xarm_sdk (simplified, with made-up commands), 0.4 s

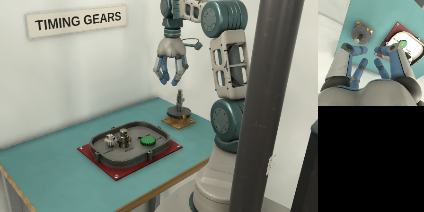R 479 -318 200, -1 0 -100, 37 93 0, 34, tips 0 -26 157, 26 0 158, 0 26 157, -26 0 158. Base. Camera -212 579 616, 58 -70 -42, -76 -65 3
arm.set_servo_cartesian([478.7, -318.3, 200.4, -179.8, -0.5, 158.2])
arm.set_gripper_position(179)
arm.move_thumb(0.0, -26.5, 157.2)
arm.move_index(26.5, 0.0, 157.8)
arm.move_middle(0.0, 26.3, 157.4)
arm.move_ring(-26.4, 0.0, 157.8)
base.move(0.0, 0.0, 0.0)

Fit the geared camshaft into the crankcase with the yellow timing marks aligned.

arm.set_servo_cartesian([473.2, -373.6, 177.3, -179.9, 0.2, 151.7])
arm.set_gripper_position(178)
arm.move_thumb(0.0, -26.6, 157.5)
arm.move_index(26.4, 0.0, 157.9)
arm.move_middle(0.0, 26.2, 157.5)
arm.move_ring(-25.8, 0.0, 157.8)
base.move(0.1, 0.0, 0.0)
